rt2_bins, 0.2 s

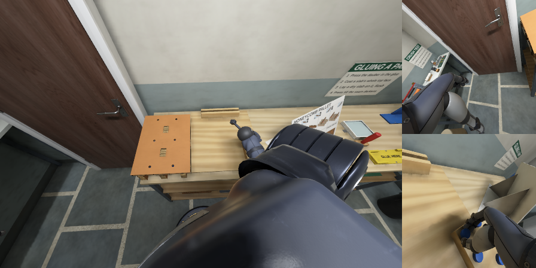R 267 -527 59, 0 0 -100, -8 -100 0, 19, tips 15 29 125, 24 63 126, 6 63 126, -10 40 66, -21 39 59. L 379 420 299, 0 0 -100, -100 0 0, 96, tips 15 12 123, 21 -106 124, 4 -106 125, -13 -107 122, -28 -104 102. Base. Head -38 55. Camera 107 -43 766, 45 -35 -82, -61 -79 0

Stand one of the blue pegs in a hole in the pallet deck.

0 128 128 128 128 128 128 246 129 137 125 127 125 127 128 122 126 128 128 126 128 128 126 128 128 128 128 128 128 0 128 128 128 128 128 128 128 128 128 128 128 128 128 128 128 128 128 128 128 128
